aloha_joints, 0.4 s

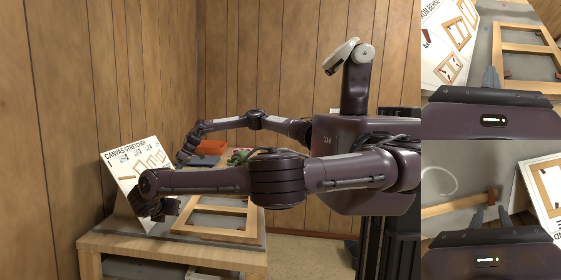R joints 106 54 -123 55 -49 25 115, 674 -488 62, 45 14 -88, 17 95 24, 34. L joints 91 21 -106 56 -36 57 -129, 617 -25 83, -16 -83 -53, -98 19 0, 0. Torso joints 671. Base. Camera 470 706 444, 2 -99 -17, -100 -2 0
[1.585, 0.361, -1.845, 0.977, -0.621, 0.999, -2.252, 0.00, 1.856, 0.942, -2.148, 0.957, -0.853, 0.431, 2.005, 0.31, 0.671, 0.000, 0.000, 0.000]

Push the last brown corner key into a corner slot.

[1.586, 0.364, -1.846, 0.978, -0.621, 1.001, -2.253, 0.00, 1.855, 0.937, -2.146, 0.954, -0.854, 0.432, 2.006, 0.31, 0.671, 0.000, 0.000, 0.000]
